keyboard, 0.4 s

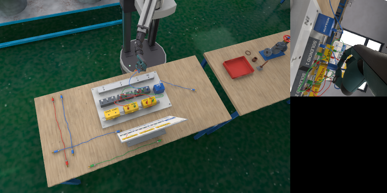R 66 1318 860, -43 33 -84, 86 -14 -50, 0, tips 17 39 104, 21 56 103, 7 33 70, -8 29 64, -17 31 56. Base. Camera 2276, 8 90 43, 100 -9 0

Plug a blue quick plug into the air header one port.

> a2 f33 s25 i2 q9 j4
